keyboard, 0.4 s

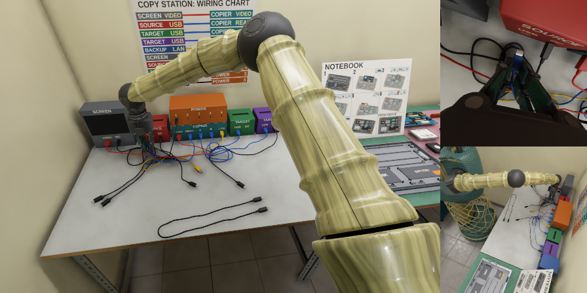R -297 564 680, 0 100 7, 99 -1 14, 15. Base. Head -18 40. Camera 1413, 0 64 77, 100 0 0

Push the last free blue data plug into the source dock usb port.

> a4 w25 x9
